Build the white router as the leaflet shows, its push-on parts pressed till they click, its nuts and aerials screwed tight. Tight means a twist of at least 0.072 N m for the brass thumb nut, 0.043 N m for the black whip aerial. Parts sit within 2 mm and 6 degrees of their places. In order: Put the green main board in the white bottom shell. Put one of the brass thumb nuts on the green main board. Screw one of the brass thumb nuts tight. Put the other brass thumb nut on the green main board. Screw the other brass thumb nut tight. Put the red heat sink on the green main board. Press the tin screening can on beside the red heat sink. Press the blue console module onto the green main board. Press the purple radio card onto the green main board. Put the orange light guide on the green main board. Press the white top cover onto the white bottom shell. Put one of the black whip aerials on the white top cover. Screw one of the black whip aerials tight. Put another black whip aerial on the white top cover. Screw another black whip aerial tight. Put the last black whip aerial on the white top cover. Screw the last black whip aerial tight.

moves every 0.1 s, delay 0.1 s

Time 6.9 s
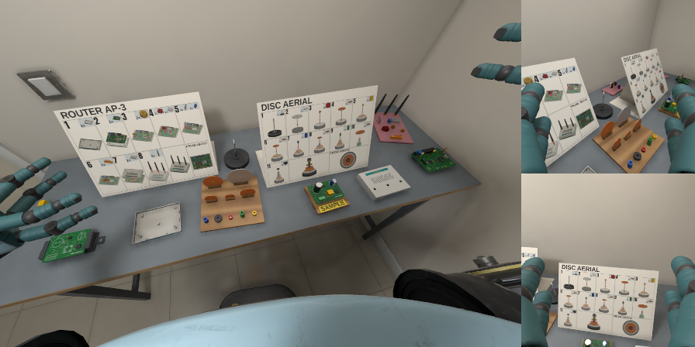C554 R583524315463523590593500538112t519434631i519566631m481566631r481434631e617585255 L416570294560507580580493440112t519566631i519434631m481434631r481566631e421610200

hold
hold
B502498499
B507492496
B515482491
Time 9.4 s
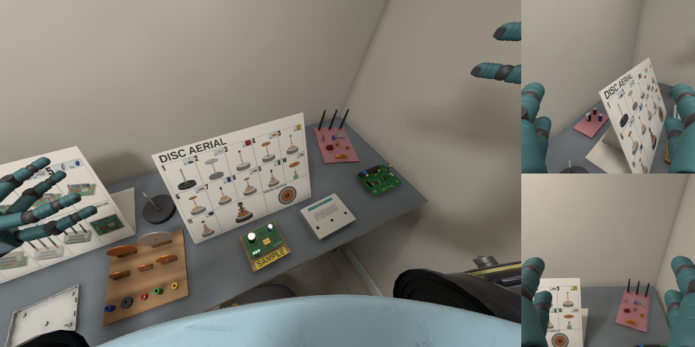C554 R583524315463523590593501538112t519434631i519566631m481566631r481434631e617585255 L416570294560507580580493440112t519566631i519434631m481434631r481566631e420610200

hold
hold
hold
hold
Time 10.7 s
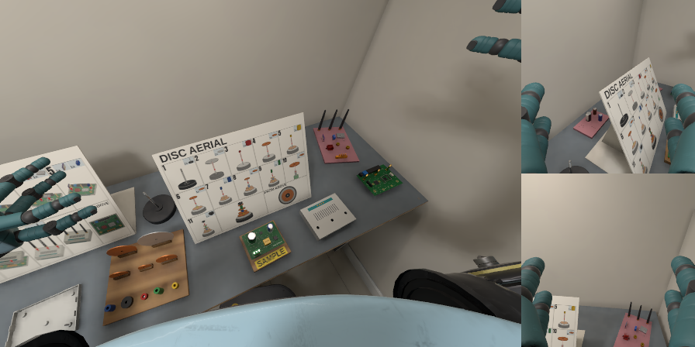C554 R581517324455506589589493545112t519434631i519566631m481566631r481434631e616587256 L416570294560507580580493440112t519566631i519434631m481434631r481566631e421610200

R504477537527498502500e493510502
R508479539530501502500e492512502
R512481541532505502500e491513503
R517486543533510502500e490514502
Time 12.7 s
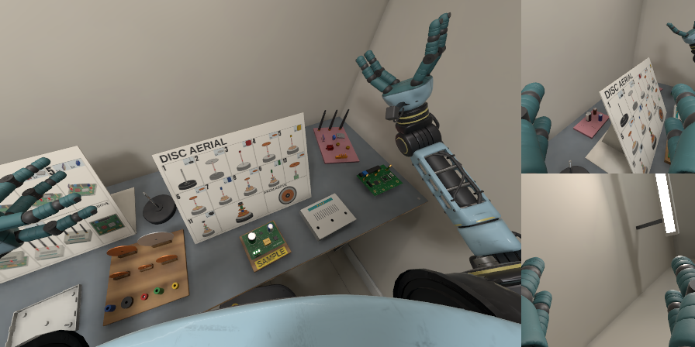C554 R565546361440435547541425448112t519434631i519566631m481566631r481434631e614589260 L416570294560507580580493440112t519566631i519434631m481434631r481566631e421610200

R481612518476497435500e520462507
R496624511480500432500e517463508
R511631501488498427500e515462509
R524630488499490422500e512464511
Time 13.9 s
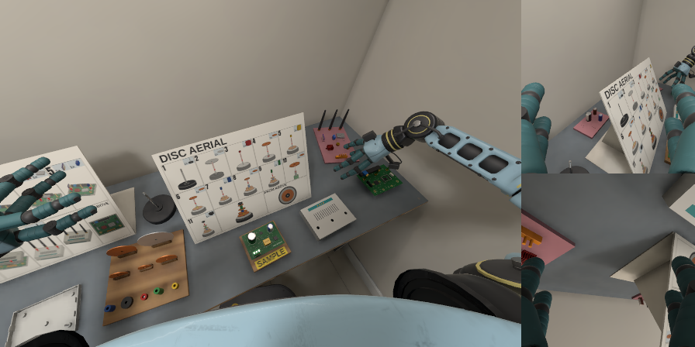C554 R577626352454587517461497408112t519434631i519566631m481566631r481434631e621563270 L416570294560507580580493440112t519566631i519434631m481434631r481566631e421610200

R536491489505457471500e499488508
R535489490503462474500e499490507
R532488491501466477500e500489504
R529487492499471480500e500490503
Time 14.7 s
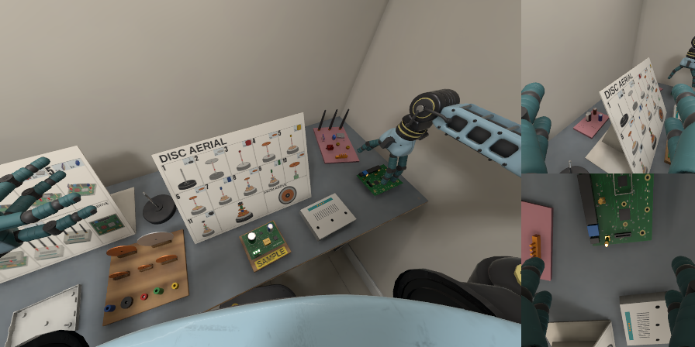C554 R598620346495600502533503406112t519434631i519566631m481566631r481434631e621558272 L416570294560507580580493440112t519566631i519434631m481434631r481566631e421610200

R507495497499494495500
hold
hold
hold
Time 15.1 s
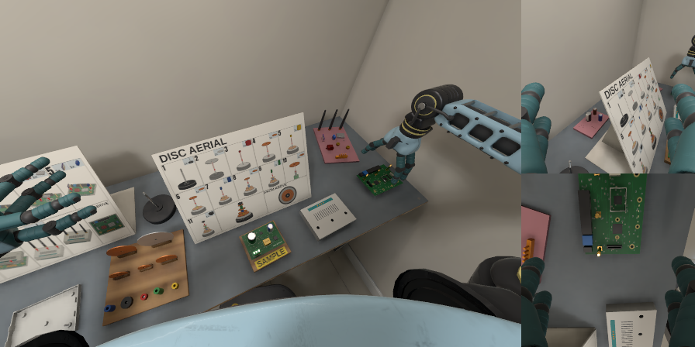C554 R600619346500600500539500408112t519434631i519566631m481566631r481434631e621557272 L416570294560507580580493440112t519566631i519434631m481434631r481566631e421610200

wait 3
R499499498
hold
R499499498
hold
hold
R506500509t500509500i500490500m500491500r500509500
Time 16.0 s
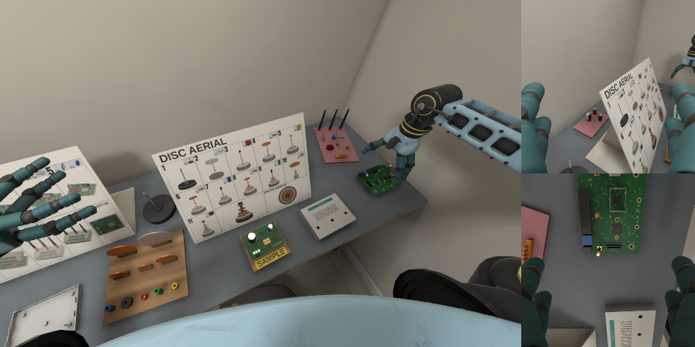C554 R600619345500600500539500408112t519434631i519566631m481566631r481434631e621557272 L416570294560507580580493440112t519566631i519434631m481434631r481566631e421610200

R513502521500499500500t500512500i500488500m500488500r500512500
R520507533t500511500i500489500m500489500r500511500
R522512537t500511500i500489500m500489500r500511500
R518517530t500511500i500489500m500489500r500511500
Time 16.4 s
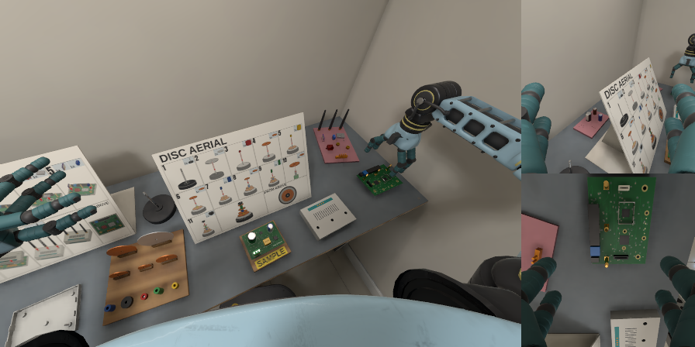C554 R605621353499600499540499408090t519447631i519554631m481554631r481446631e618560279 L416570294560507580580493440112t519566631i519434631m481434631r481566631e421610200

R511519519t500511500i500489500m500489500r500511500
R505515508t500511500i500489500m500489500r500511500
Rt500511500i500489500m500489500r500511500
Rt500511500i500489500m500489500r500511500
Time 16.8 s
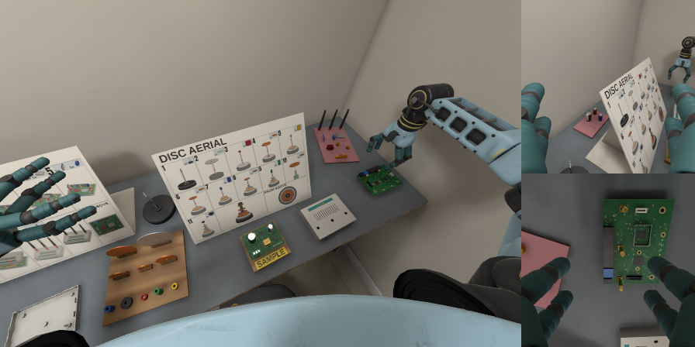C554 R608626358500600499540499408064t519461631i519541632m481541632r481459632e615563282 L416570293560507580580493440112t519566631i519434631m481434631r481566631e421610200

Rt500512500i500489500m500489500r500511500
Rt500512500i500488500m500489500r500511500
Rt500508500i500488500m500488500r500512500
Rt500506499i500494499m500494499r500506499
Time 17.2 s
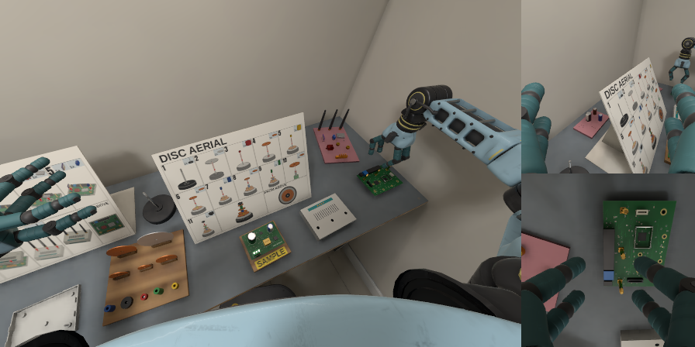C554 R608626358500600500540500408037t519475632i519528632m481529632r481471632e615563283 L416570294560507580580493440112t519566631i519434631m481434631r481566631e421610200

Ri500494499m500494499r500506499
Rt500504499i500494499m500495499r500506499
Rt500501500i500497500m500496500r500504500
R500501499t500506499i500491498m500491498r500509498
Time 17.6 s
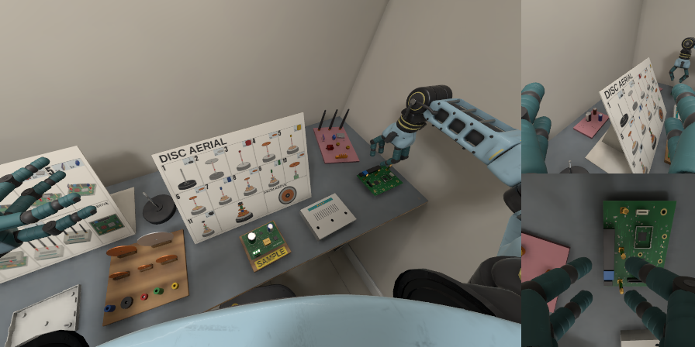C554 R608626358500600500540500408027t519479631i519522631m481522631r481478631e615563283 L416570294560507580580493440112t519566631i519434631m481434631r481566631e421610200

R502511500t500499500i500499500m500500501r500500501
R504523500i500501500m500501500r500499500e497503502
R504537500t500497501m500503501r500497501
R503544500
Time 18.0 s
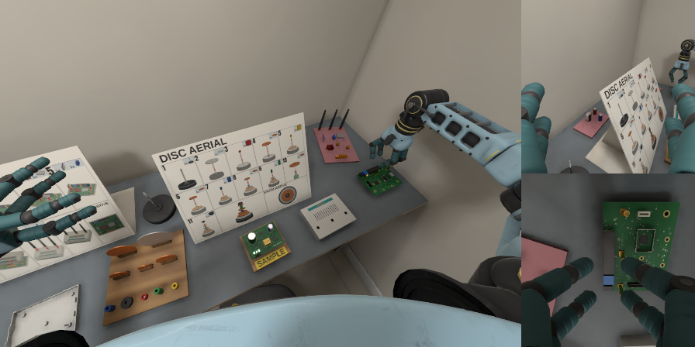C554 R609632359500600500540500408026t519478631i519520631m481521631r481479631e614564284 L416570294560507580580493440112t519566631i519434631m481434631r481566631e421610200

R501541499
R500534499
R500521499
hold
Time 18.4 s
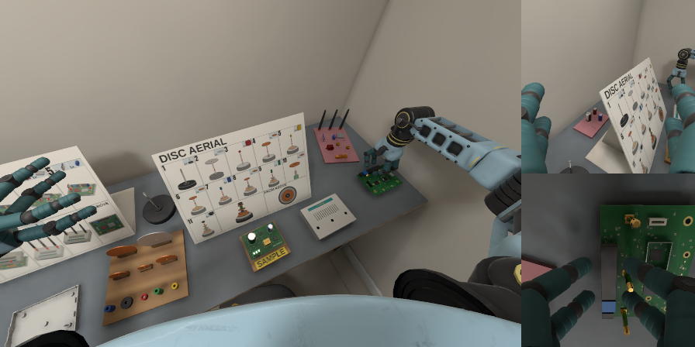C554 R609644359500600499540500408027t519478631i519521631m481522631r481479631e612568285 L416570293560507580580493440112t519566631i519434631m481434631r481566631e421610200

hold
hold
hold
Rt500506500i500495501m500494500r500506500
Rt500505499i500497499m500496499r500504499
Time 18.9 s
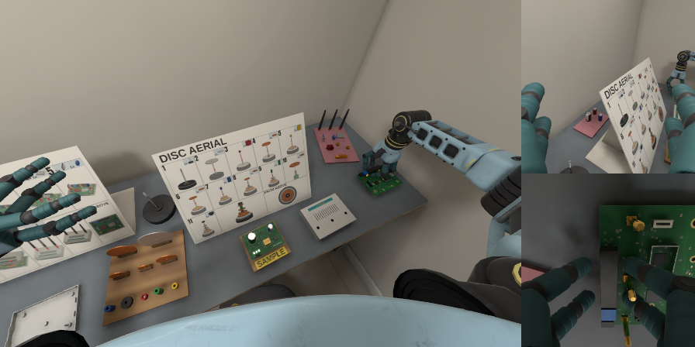C554 R609645359500600500540500408026t519479631i519521631m481521631r481479631e612568285 L416570293560507580580493440112t519566631i519434631m481434631r481566631e421610200

Rt500512496i500483494m500482494r500518494
Rt500505500i500495500m500495500r500505500
R499499499i500498501
Rt500505498i500492497m500490496r500510496
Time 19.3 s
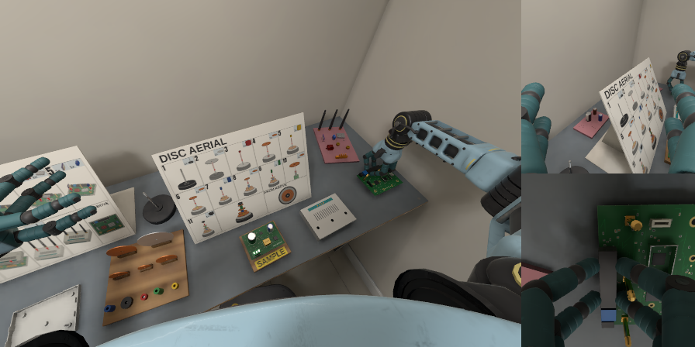C554 R609645359500600500540500408014t519485631i519515630m481515631r481485631e612568285 L416570293560507580580493440112t519566631i519434631m481434631r481566631e421610200

Rt500516492i500475487m500474486r500526486
Rt500525485i500463474m500462473r500537473
Ri500464475r500536474
R500496499t500523487i500465476m500464475r500536475
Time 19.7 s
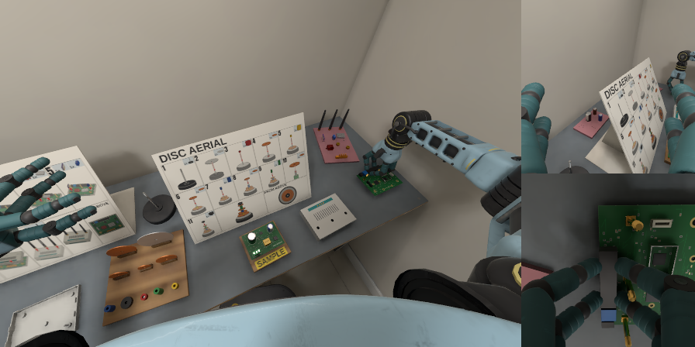C554 R609645359500600500540500408009t519488629i519513629m481513630r481488630e611568285 L416570293560507580580493440112t519566631i519434631m481434631r481566631e421610200

R500493499t500522487
R500489499
R499488499
R499490499
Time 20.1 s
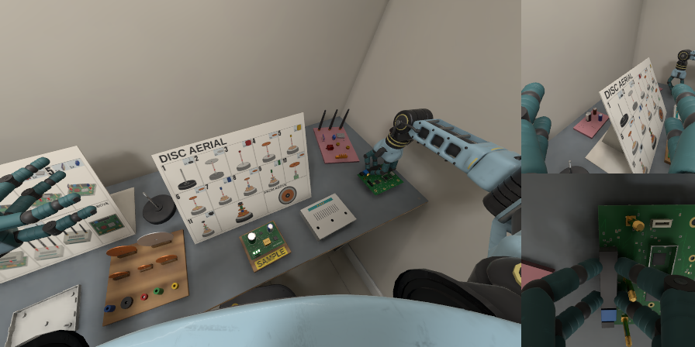C554 R609643359500600500540500408009t519488629i519513629m481513630r481488630e612567285 L416570293560507580580493440112t519566631i519434631m481434631r481566631e421610200

hold
hold
hold
hold
R493486495500501500500
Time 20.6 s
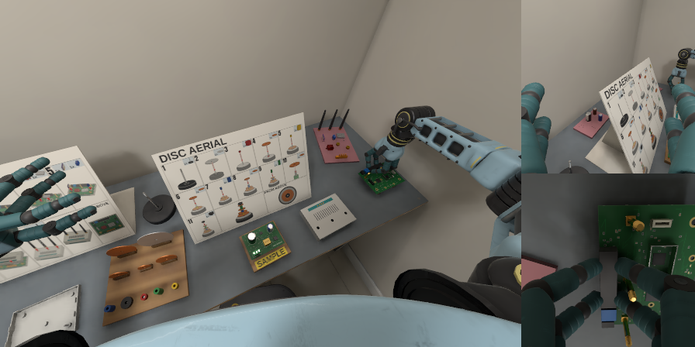C554 R609641359500600500540500408009t519488629i519513629m481513630r481488630e612567285 L416570293560507580580493440112t519566631i519434631m481434631r481566631e421610200

R484474491500503500500
R466465482500505500500
R448463472500508500500
R434467465500510500500
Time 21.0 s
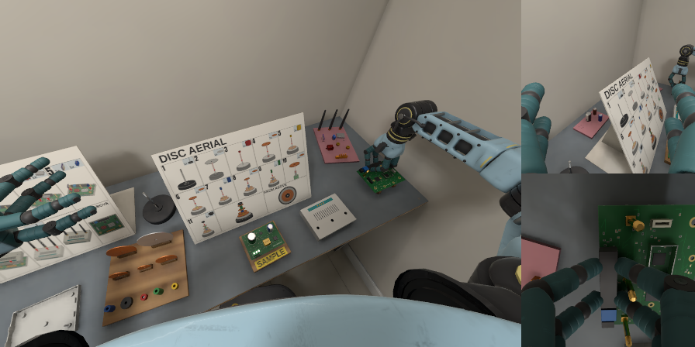C554 R601633355500600500536500407009t519488629i519513629m481513630r481488630e616563281 L416570293560507580580493440112t519566631i519434631m481434631r481566631e420610200

R426471461500512500500
R423475459499513500500
R421477458499514501500
R421477458499515501500
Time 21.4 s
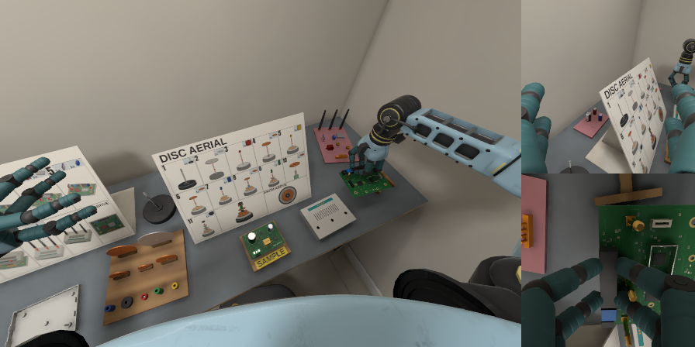C554 R578625344501600501524501403009t519488629i519513629m481513630r481488630e618561278 L416570294560507580580493440112t519566631i519434631m481434631r481566631e421610200

R421478458499516501500
R421478458499517501500
R420478458499517501500e477508530
R420478458499517501500t500521488i500465475m500464474
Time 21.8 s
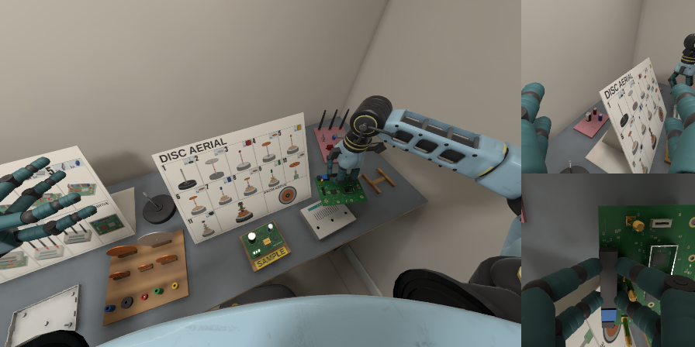C554 R554618331501600501506501400009t519488629i519513629m481513630r481488630e614564284 L416570294560507580580493440112t519566631i519434631m481434631r481566631e421610200

R421478458499517500500
R421478458499516500500
R421478458499516500500
R421478458499515501500e439503544
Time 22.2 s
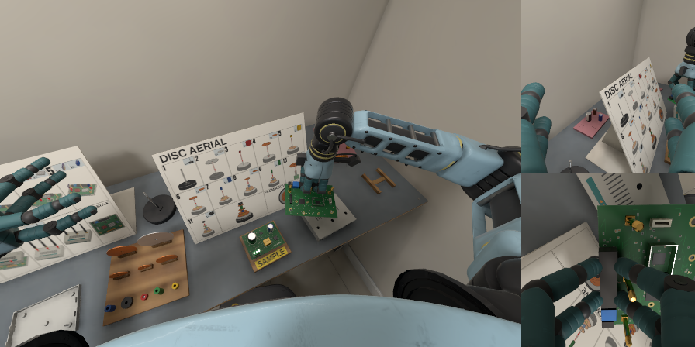C554 R530612319501600501489501401009t519488629i519513629m481513630r481488630e601567297 L416570294560507580580493440112t519566631i519434631m481434631r481566631e421610200

R421478458499515501500e435489543
R423478459500513501500e430480539
R426479460500512501500e428474533
R435481464500510501500e432473524
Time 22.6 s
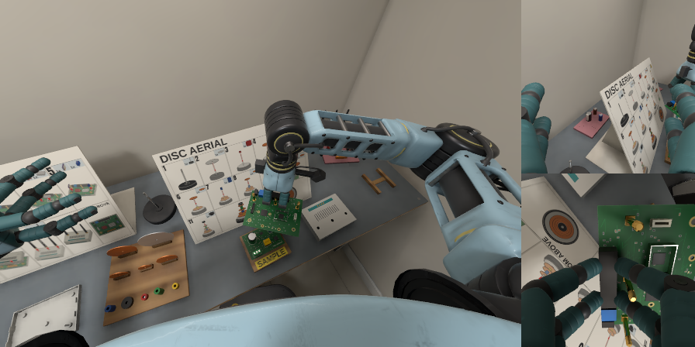C554 R506606307501600501474501403009t519488629i519513629m481513630r481488630e581564309 L416570294560507580580493440112t519566631i519434631m481434631r481566631e421610200

R445484469499507501500e441477516
R459488477499505501500
R472492483
R484495490500502501500
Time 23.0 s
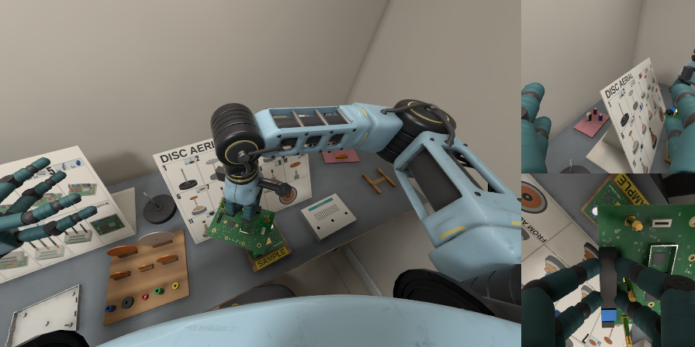C554 R491601299501600500468500405009t519488629i519513629m481513630r481488630e565557314 L416570294560507580580493440112t519566631i519434631m481434631r481566631e421610200

hold
hold
hold
hold
hold
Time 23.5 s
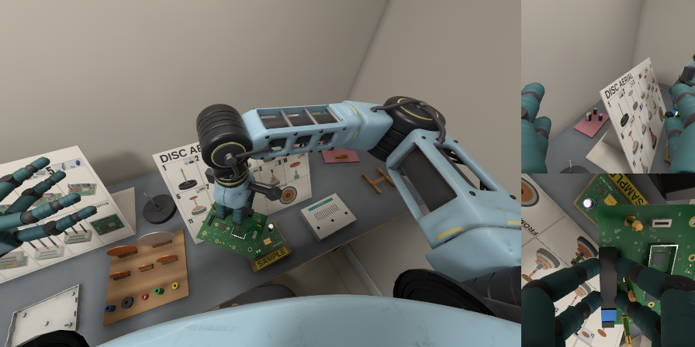C554 R489601298500600500467500406009t519488629i519513629m481513630r481488630e562557314 L416570293560507580580493440112t519566631i519434631m481434631r481566631e421610200

R501499499
R502499499
R502499500
Rt500521490
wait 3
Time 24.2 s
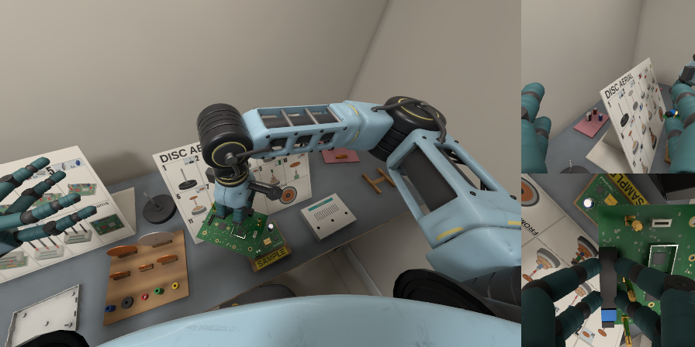C554 R489601298500600500467500406009t519487629i519513629m481513630r481488630e563557314 L416570293560507580580493440112t519566631i519434631m481434631r481566631e421610200

B500501505
B500503513
B500505523
B499506533
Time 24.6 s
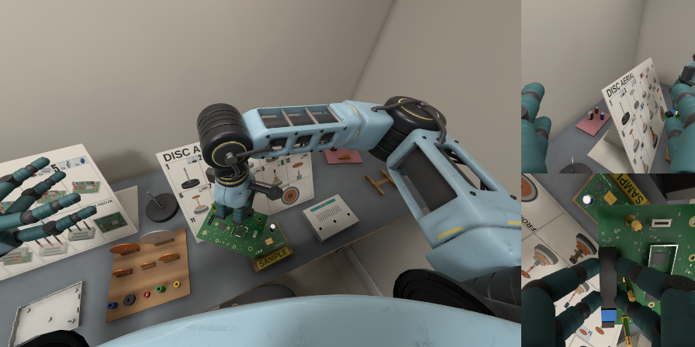C554 R489601298500600500467500406009t519487629i519513629m481513630r481488630e562557314 L416570293560507580580493440112t519566631i519434631m481434631r481566631e421610200

B499508542
R501499498 B499510550
B499512558
B499513565
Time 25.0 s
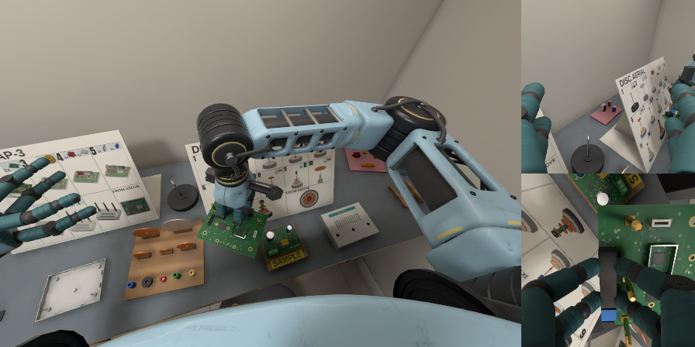C554 R489601298500600500467500406009t519487629i519513629m481513630r481488630e562557314 L416570293560507580580493440112t519566631i519434631m481434631r481566631e421610200

B499514571
B498514576
B498515581
B498516584
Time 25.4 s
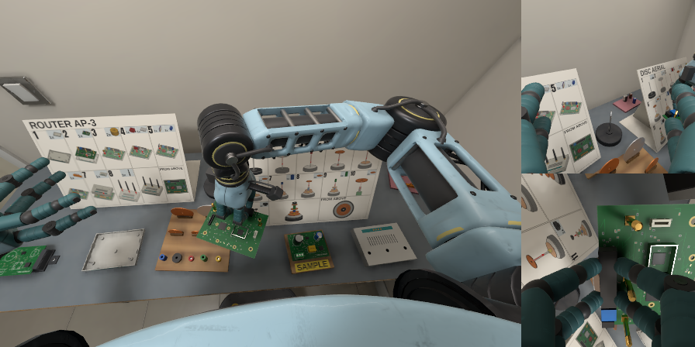C554 R489601298500600500467500406009t519487629i519513629m481513630r481488630e563557313 L416570293560507580580493440112t519566631i519434631m481434631r481566631e421610199

B498517585
B498517585
B498517584
B498516583
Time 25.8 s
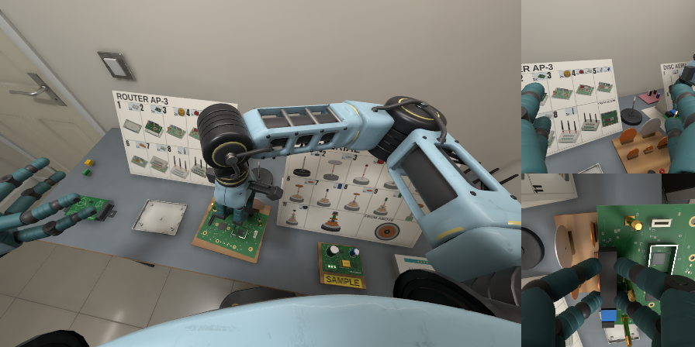C554 R489601298500600500467500406009t519487629i519513629m481513630r481488630e563557314 L416570293560507580580493440112t519566631i519434631m481434631r481566631e421610199

B498515580
B498515575
B498514570
B499513564
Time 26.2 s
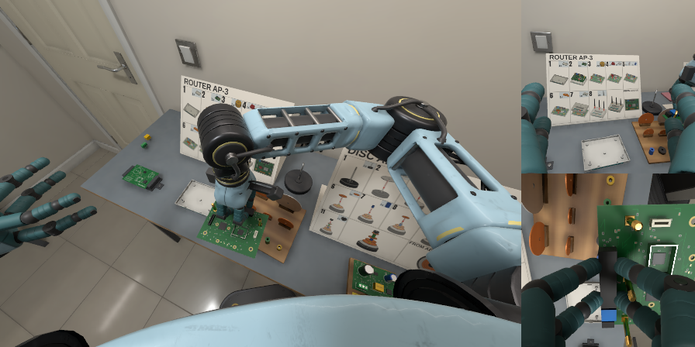C554 R489601298500600500467500406009t519487629i519513629m481513630r481488630e563557314 L416570293560507580580493440112t519566631i519434631m481434631r481566631e421610200

B499511557
B499510549
B499508540
B500506531
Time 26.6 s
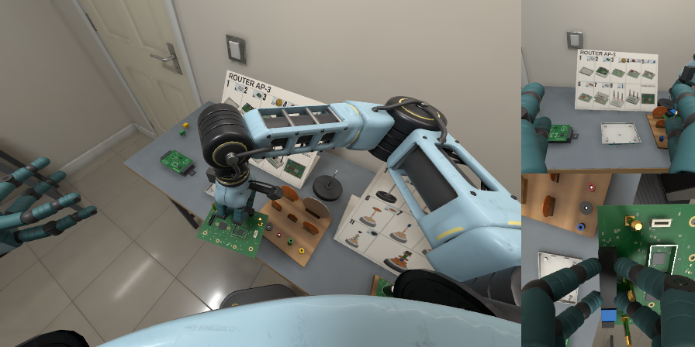C554 R489601298500600500467500406009t519487629i519513629m481513630r481488630e563557314 L416570293560507580580493440112t519566631i519434631m481434631r481566631e422610200

B500504522
B500502512
hold
hold
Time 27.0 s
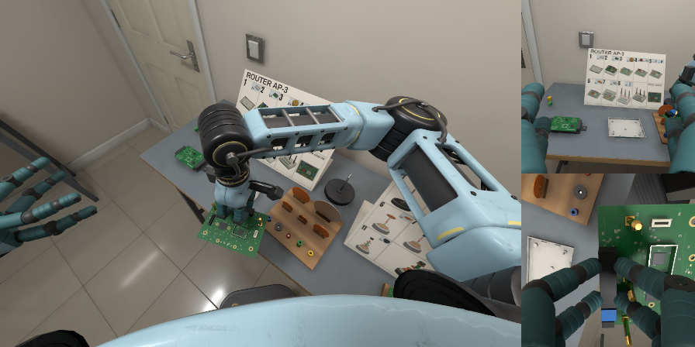C554 R489601298500600500467500406009t519487629i519513629m481513630r481488630e563557314 L416570294560507580580493440112t519566631i519434631m481434631r481566631e422610200

hold
hold
hold
R501506510500502500500
R502515522500504500500
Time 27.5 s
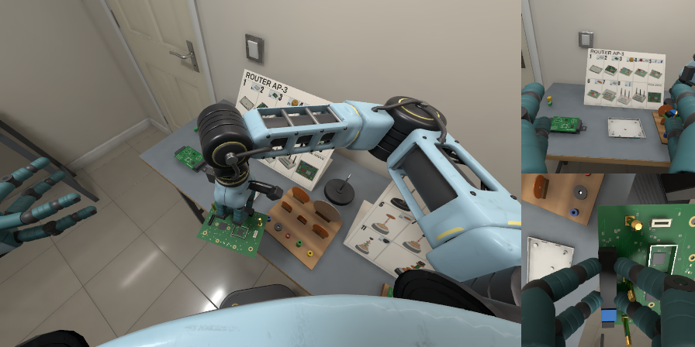C554 R489601298500600500467500406009t519487629i519513629m481513630r481488630e563557314 L416570293560507580580493440112t519566631i519434631m481434631r481566631e421610200

R503527539500509500500
R504536551500513500500
R504543558500516501500i500465476m500463473
R504548558501517501500
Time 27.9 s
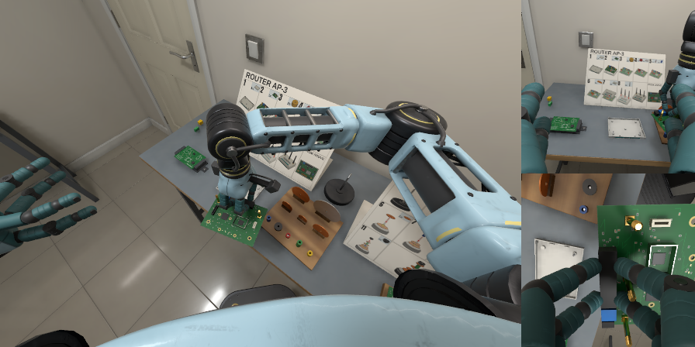C554 R489609310501600499458500409009t519487629i519513629m481513630r481488630e565561313 L416570294560507580580493440112t519566631i519434631m481434631r481566631e421610200

R504549550501515501500
R504547539501512500500
R503539525501509500500
R502531513
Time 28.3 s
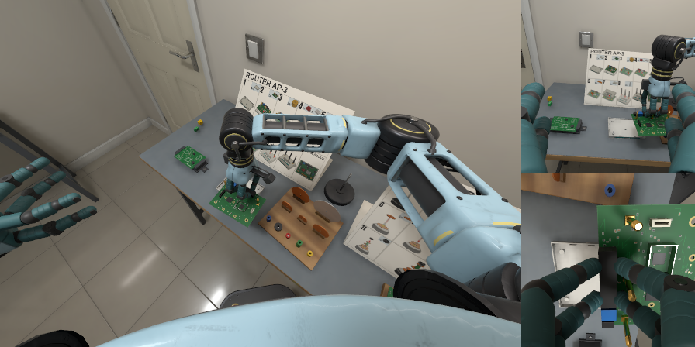C554 R490624325500600499444499417009t519487629i519513629m481513630r481488630e565567312 L416570293560507580580493440112t519566631i519434631m481434631r481566631e421610199

R501519505502503501500
hold
hold
hold
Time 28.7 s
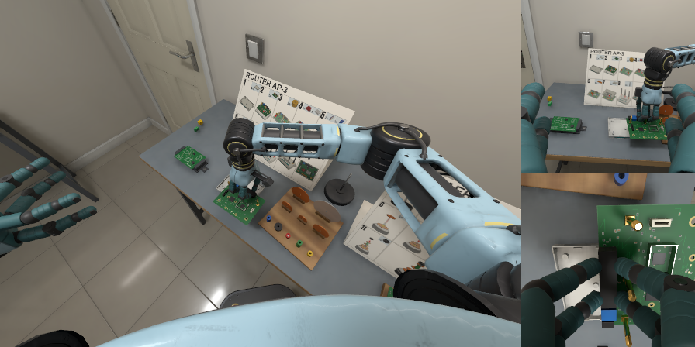C554 R490630328500600500441500419009t519487629i519513629m481513630r481488630e565569311 L416570293560507580580493440112t519566631i519434631m481434631r481566631e421610200

hold
R500498514
R499498530
R497499550
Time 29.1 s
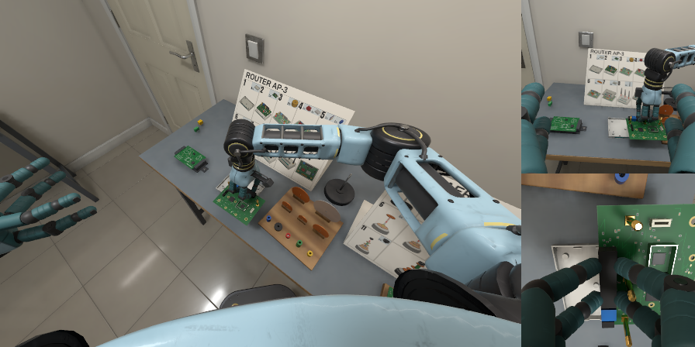C554 R490630330500600500441500419009t519487629i519513629m481513630r481488630e564568312 L416570293560507580580493440112t519566631i519434631m481434631r481566631e421610200

R495504561
R496518554
R498532539
R500537520
